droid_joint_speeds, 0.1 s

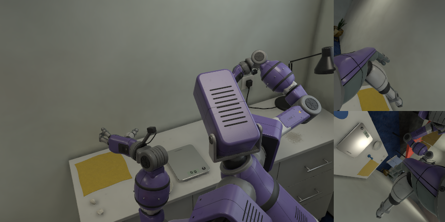R joints 123 127 -64 104 -34 79 29, 295 -497 397, 97 -2 -24, -8 91 -41, 96, tips 15 -12 123, 21 106 124, 4 106 125, -13 107 122. L joints 73 -4 -23 134 3 -95 89, 514 -25 416, 52 -82 -25, -85 -51 -12, 96, tips 15 12 123, 24 -105 124, 6 -106 125, -10 -40 66. Torso joints 415. Camera -30 694 1078, 36 -75 -56, -92 -39 -7

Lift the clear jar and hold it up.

[0.20, 0.24, -0.76, -0.21, 0.87, -0.06, 0.23, 0.00, 0.000, 0.000, 0.000, 0.000, 0.000, 0.000, 0.000, 0.000, 0.000, 0.000, 0.000, 0.000, 0.01, 0.00, -0.01, -0.01, 0.00, 0.00, 0.00, 0.00, 0.000, 0.000, 0.000, 0.000, 0.000, 0.000, 0.000, 0.000, 0.000, 0.000, 0.000, 0.000, -0.001]
